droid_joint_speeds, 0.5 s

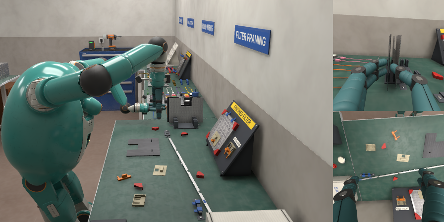R joints 104 72 -66 100 -72 103 144, 448 -236 322, 0 0 -100, 0 100 0, 126, tips 0 -75 146, 12 74 147, -12 74 147. L joints 54 89 -102 100 113 64 74, 505 503 100, 100 0 -1, 0 -100 0, 5, tips 0 12 146, 12 -11 147, -12 -10 146. Torso joints 473. Base. Camera 410 -1377 676, 6 95 -30, 100 -6 0

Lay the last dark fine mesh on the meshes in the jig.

[0.00, 0.00, 0.00, 0.00, 0.00, 0.00, 0.00, 0.00, 0.000, 0.000, 0.000, 0.000, 0.000, 0.000, 0.000, 0.000, 0.000, 0.11, -0.09, -0.04, -0.12, 0.05, -0.06, 0.02, 0.96, 0.000, 0.000, 0.000, 0.000, 0.000, 0.000, 0.000, 0.000, 0.000, 0.000, 0.000, 0.000, 0.000]
